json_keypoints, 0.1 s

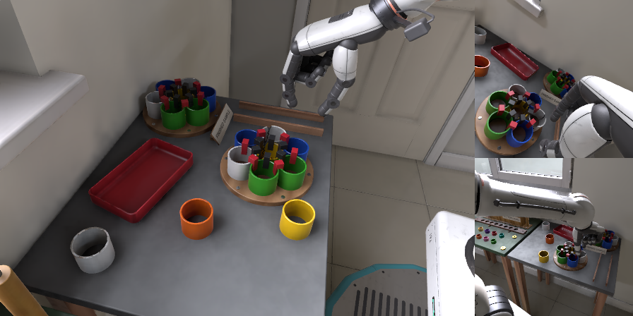R 495 -101 139, 4 0 -100, 100 -1 4, 24, tips 22 35 177, 21 97 178, 9 62 106, -14 57 94, -30 55 85. Base. Camera 432 476 493, 25 -70 -67, -93 -37 5
{"arm": {"points": [490.8, -102.0, 259.1, 473.4, -101.3, 138.4, 516.9, -101.6, 140.0], "thumb": [21.5, 34.9, 176.9], "index": [21.4, 97.2, 178.2], "middle": [9.0, 62.2, 105.8], "ring": [-14.0, 56.8, 94.2], "little": [-30.2, 55.3, 84.8]}, "base": [0.0, 0.0, 0.000]}

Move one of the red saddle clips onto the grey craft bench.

{"arm": {"points": [505.8, -87.4, 244.7, 490.7, -85.6, 123.7, 533.9, -91.5, 126.1], "thumb": [21.6, 34.9, 177.0], "index": [21.3, 97.5, 178.6], "middle": [8.9, 62.2, 105.6], "ring": [-14.1, 56.8, 93.8], "little": [-29.4, 55.2, 84.7]}, "base": [-0.1, 0.0, 0.000]}
